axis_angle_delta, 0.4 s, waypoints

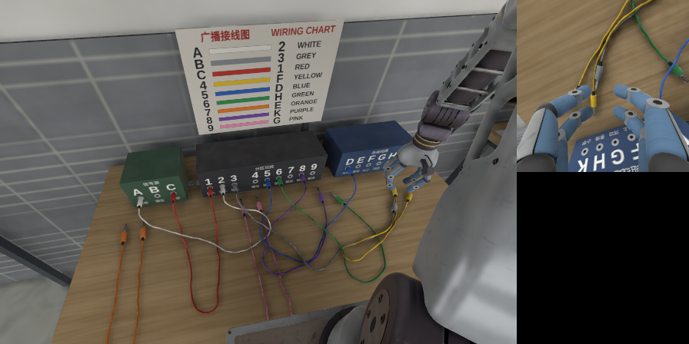R 640 -333 87, -5 2 -100, 34 94 0, 32, tips 19 -24 147, 18 24 147, -18 23 147, -18 -24 147. Base. Head -10 47. Camera 251 176 637, 67 -12 -73, -17 -99 0

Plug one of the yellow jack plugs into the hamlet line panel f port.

position: 0.1 -2.2 -2.0; rotation: -0.17 0.08 -0.98 2.5; gripper: 3.2; thumb: 0.0 0.0 0.0; index: 0.0 0.0 0.0; middle: 0.0 0.0 0.0; ring: 0.0 0.1 0.0
base: 0.0 0.0 0.0
